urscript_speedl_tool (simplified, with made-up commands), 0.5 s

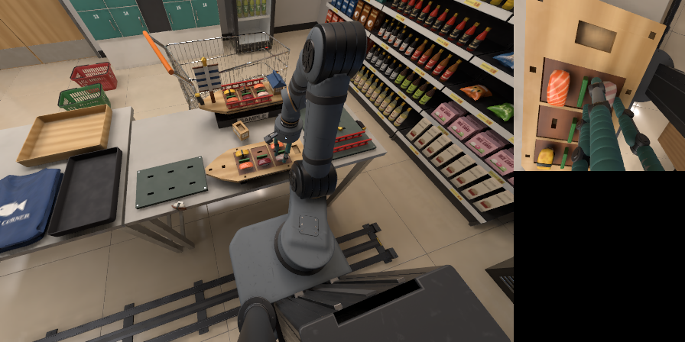R 114 660 493, 0 100 1, 97 1 -26, 39. Base. Camera 728, 0 85 53, 100 0 0

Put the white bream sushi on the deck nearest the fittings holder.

speedl(in_tool([0.000, 0.000, -0.002, 0.00, -0.01, 0.00]), a=5)
rq_move(157)
set_base([0.000, 0.000, 0.000])
